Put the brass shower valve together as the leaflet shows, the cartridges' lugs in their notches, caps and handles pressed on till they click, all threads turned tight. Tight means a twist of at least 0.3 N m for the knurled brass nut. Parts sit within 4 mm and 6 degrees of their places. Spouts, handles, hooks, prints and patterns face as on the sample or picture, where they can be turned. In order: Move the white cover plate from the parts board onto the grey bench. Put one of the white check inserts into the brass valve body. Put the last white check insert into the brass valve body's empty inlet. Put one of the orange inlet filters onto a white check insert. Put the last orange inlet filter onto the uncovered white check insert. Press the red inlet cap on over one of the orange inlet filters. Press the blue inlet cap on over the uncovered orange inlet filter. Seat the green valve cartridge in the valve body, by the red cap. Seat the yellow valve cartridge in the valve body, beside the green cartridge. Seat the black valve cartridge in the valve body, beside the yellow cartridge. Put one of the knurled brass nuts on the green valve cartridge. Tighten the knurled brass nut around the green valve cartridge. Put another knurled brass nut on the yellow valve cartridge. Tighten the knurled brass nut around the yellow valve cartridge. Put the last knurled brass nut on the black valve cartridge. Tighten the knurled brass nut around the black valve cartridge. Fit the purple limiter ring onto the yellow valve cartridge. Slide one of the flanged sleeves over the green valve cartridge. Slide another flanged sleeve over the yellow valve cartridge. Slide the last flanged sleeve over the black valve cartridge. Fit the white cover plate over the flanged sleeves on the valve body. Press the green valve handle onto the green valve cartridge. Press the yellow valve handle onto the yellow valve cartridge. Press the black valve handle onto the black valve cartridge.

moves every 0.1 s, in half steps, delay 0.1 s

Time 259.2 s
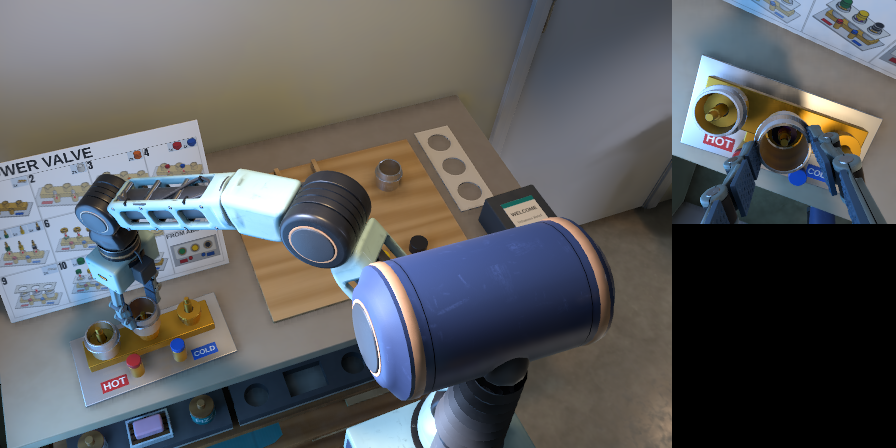C552 R428771403500600500552500585051e505670374

R500508500
R500510500
R500510500
R500512500
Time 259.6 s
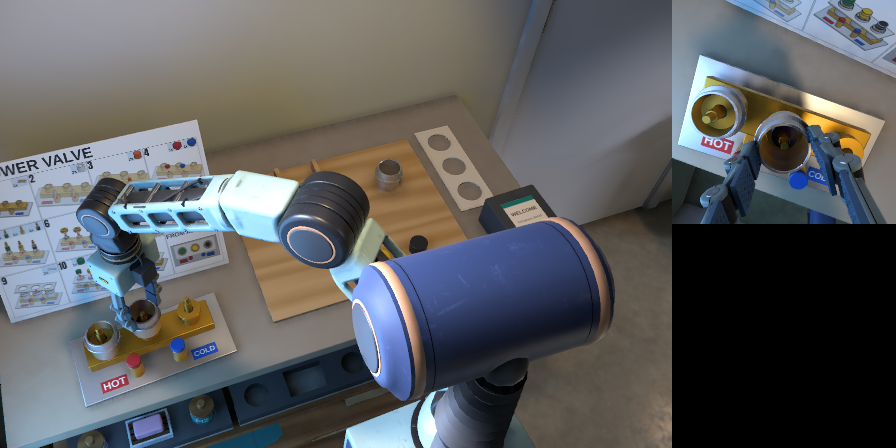C552 R428773403500600500552500585051e505671375

R500512500
R500512500
R500512500
R500512500
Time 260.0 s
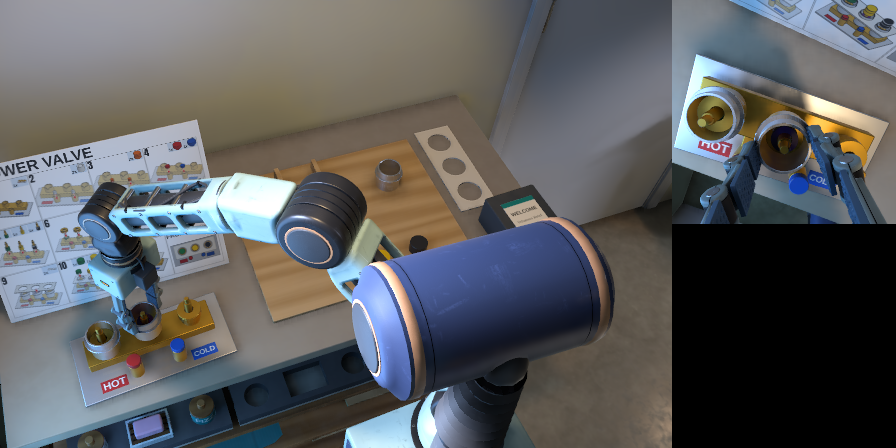C552 R428775403500600500552500585051e504671375

R500510500
R500510500
R500510500
R500508500
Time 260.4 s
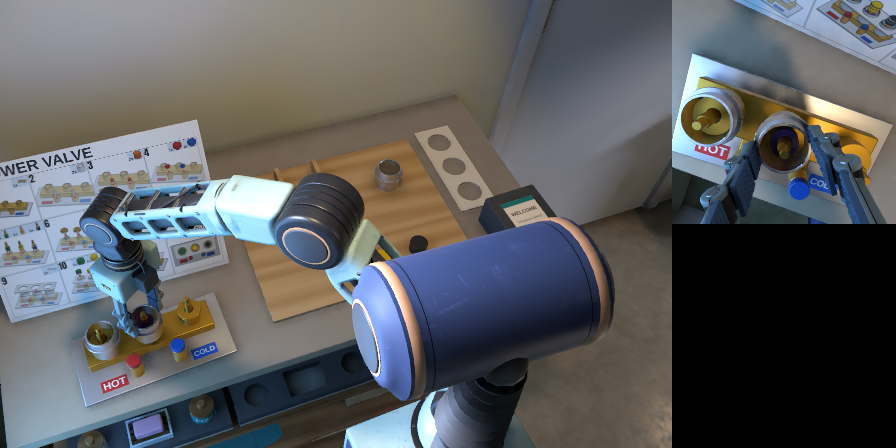C552 R428778403500600500552500585051e503672375

R500504500
hold
hold
R500502500500502500512
hold
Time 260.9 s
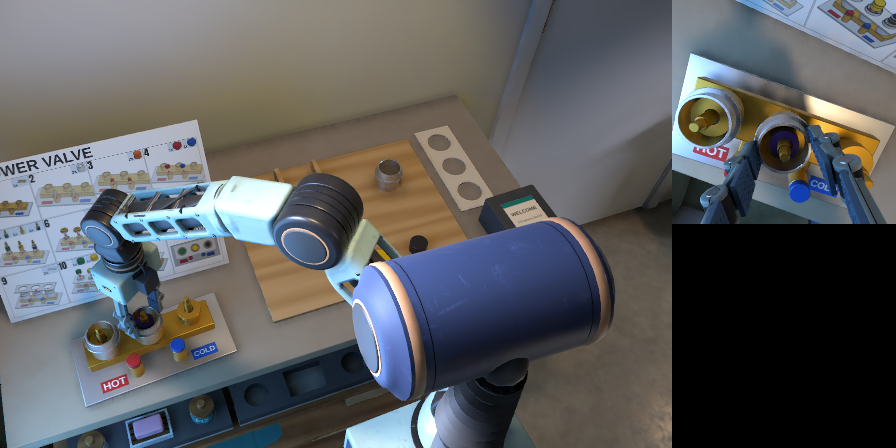C552 R428778403500600500552500585051e503672375

R500502500500500500500
hold
R500500500
hold
R500490500
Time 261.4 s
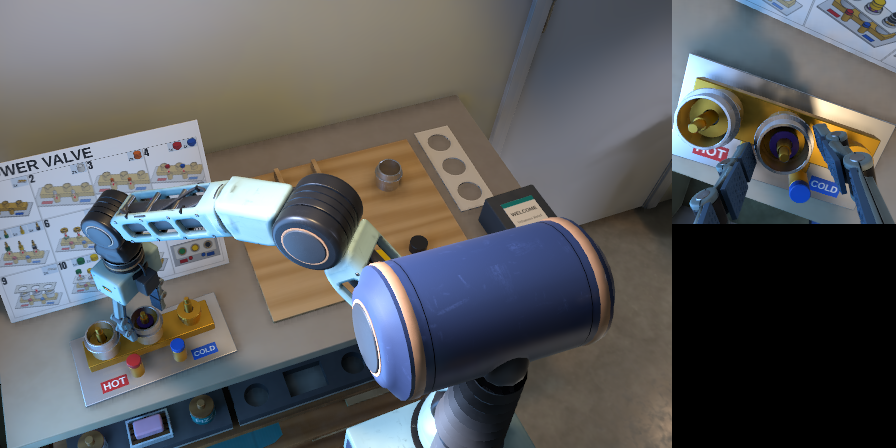C552 R428779403500600500552500585063e503672375

R501474502
R513454512
R533438528
R556444547500500500505
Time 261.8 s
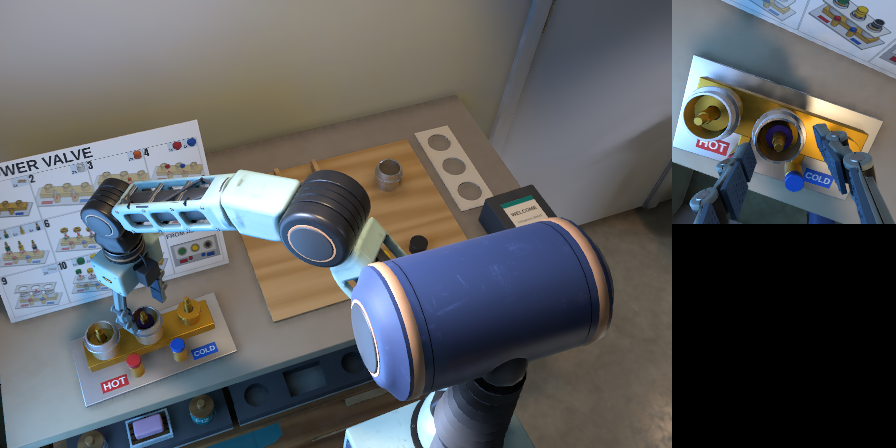C552 R430772405500600500552500585063e505670375

R573468563
R581490573
R587496575
R586496573
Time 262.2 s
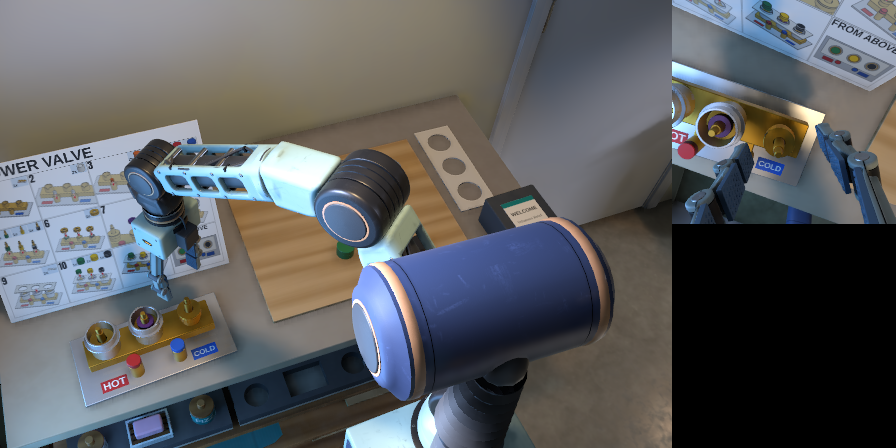C552 R446765419499600500552500585068e516663378

R583496572
R583496572
R583496572
R586498573
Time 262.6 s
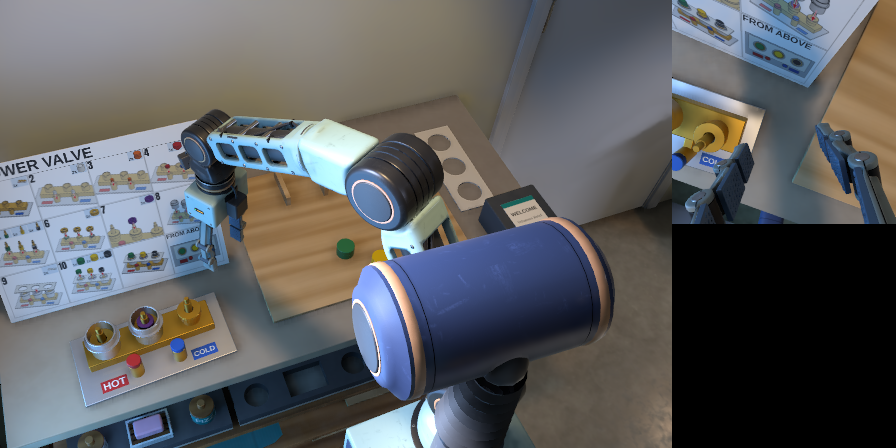C552 R464764434499600500552500585068e525660382

R583500572
R583500572
R584502574
R584504574
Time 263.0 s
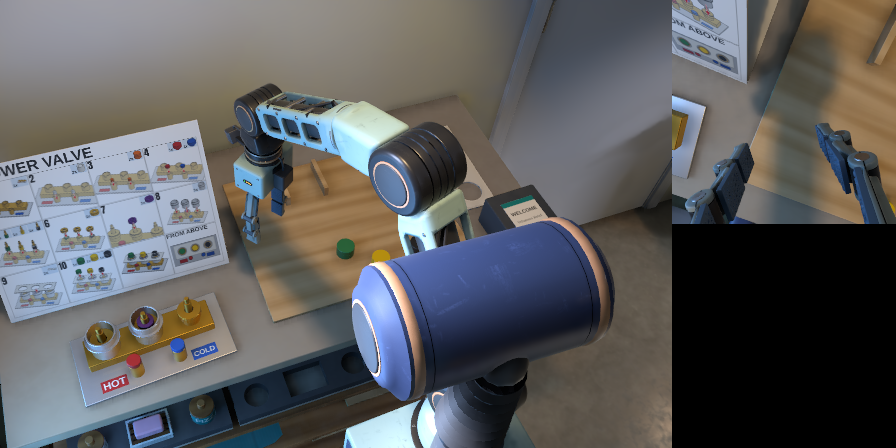C552 R483764450499600500552500585068e532659386

R583504572
R584504574
R584506574
R586510573
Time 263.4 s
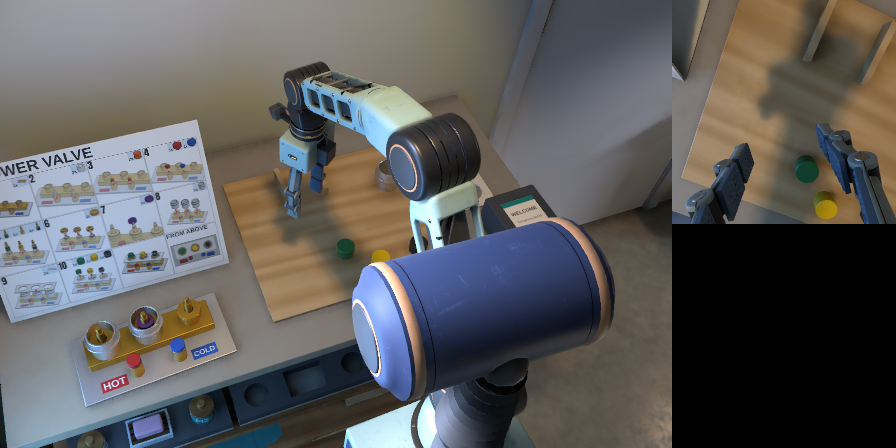C552 R501765466499600500552500585068e538660393

R583510572
R586510573
R583510572
R583510572
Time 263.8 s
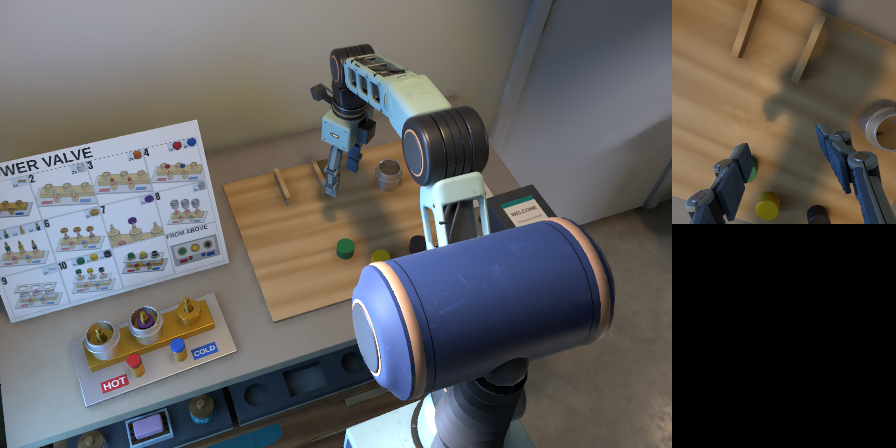C552 R520767482499600500552501585068e543665402

R583512572
R581514571
R577518568
R563524554
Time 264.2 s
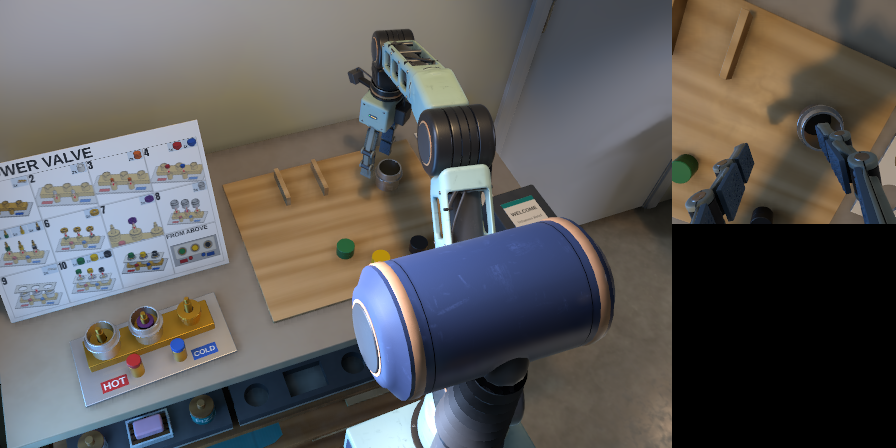C552 R538770497499600500552501585068e549673413

R534532530
R510528509
hold
hold
